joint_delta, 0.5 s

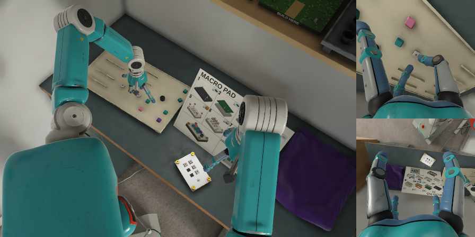R joints 122 17 -60 52 109 -115 -21, 419 35 559, 0 0 -100, -1 100 0, 126, tips 0 -73 123, 72 0 123, 0 72 123, -72 0 123. L joints 70 100 -122 99 -78 36 -145, 266 605 80, -1 0 -100, -85 -53 1, 18, tips 0 16 123, 95 0 110, 0 -16 123, -94 0 110. Torso joints 475. Base. Camera 194 -184 1245, 15 46 -88, 97 -25 4

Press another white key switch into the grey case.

L456452496468510449503499t500500500i502500498m500501500r497500497
